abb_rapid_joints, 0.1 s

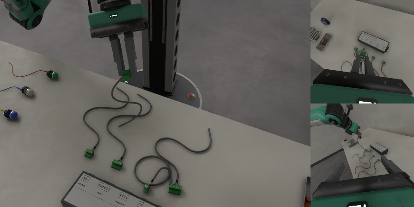R joints 40 26 -10 118 -104 77 -4, 593 -124 321, 45 84 -31, 85 -51 -15, 110. L joints 115 24 -112 85 -105 82 69, 752 176 290, 52 33 -78, 22 -94 -26, 14. Torso joints 638. Camera 1200 374 695, -66 -20 -72, -29 96 0
T_ROB_R: MoveAbsJ [40.3,25.7,-10.1,118.3,-104.5,76.9,-3.7], vmax, fine, tool0;
T_ROB_R: g_MoveTo 110.0;
T_ROB_L: MoveAbsJ [115.1,24.2,-111.7,85.0,-105.2,82.0,68.6], vmax, fine, tool0;
T_ROB_L: g_MoveTo 13.9;
Set_torso [638.2];

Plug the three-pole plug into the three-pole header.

T_ROB_L: MoveAbsJ [112.0,25.2,-109.0,84.3,-102.7,76.5,63.4], vmax, fine, tool0;
T_ROB_L: g_MoveTo 0.0;
